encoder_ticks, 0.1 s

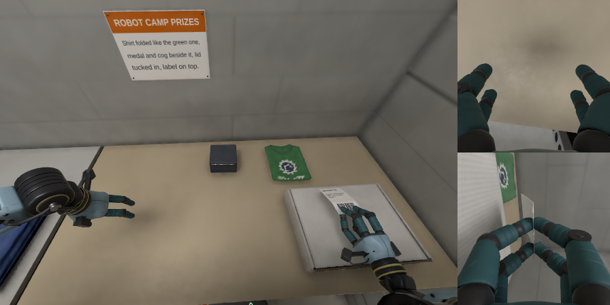R joints -32 99 -53 128 -79 -80 149, 325 -372 167, 99 2 -15, 15 0 99, 0, tips 18 -6 130, 19 5 130, -19 6 130, -19 -5 130. L joints 102 94 -121 136 -115 70 -34, 358 334 166, 21 3 -98, 16 -99 0, 99, tips 19 58 131, 19 -57 132, -19 -58 131, -19 58 131. Torso joints 780. Base. Head -3 49. Camera 130 -4 678, 66 -3 -75, -5 -100 0
1683,3170,1449,3507,1144,1133,3738,0,18,-6,130,19,5,130,-19,6,130,-19,-5,130,3210,3117,667,3595,737,2846,1663,99,19,58,131,19,-57,132,-19,-58,131,-19,58,131,780,0,0,2048,2014,2603

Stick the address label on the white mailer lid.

1674,3218,1419,3473,1142,1105,3820,0,18,5,125,19,-12,121,-19,-11,121,-19,10,122,3210,3117,667,3595,738,2846,1663,99,19,57,131,19,-58,132,-19,-57,131,-19,58,131,780,0,0,2048,2013,2603
